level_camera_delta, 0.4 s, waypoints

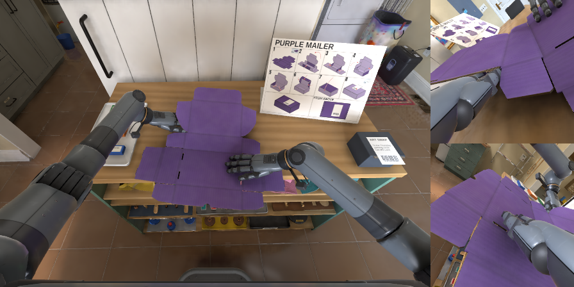R 142 651 340, -15 99 4, -96 -15 22, 31, tips 58 103 74, 34 144 94, 6 157 97, -22 146 95. L -176 642 544, 16 98 12, -94 19 -27, 26, tips 58 -103 74, 33 -142 97, 6 -150 106, -22 -144 97. Base. Head 0 53. Camera 1465, 0 79 61, 100 0 0

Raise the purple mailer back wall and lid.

R500510498497500494486t500500500i500498503m500496503r501498502 L500499501500500500501i500499499m500497496r500500500 B500500500
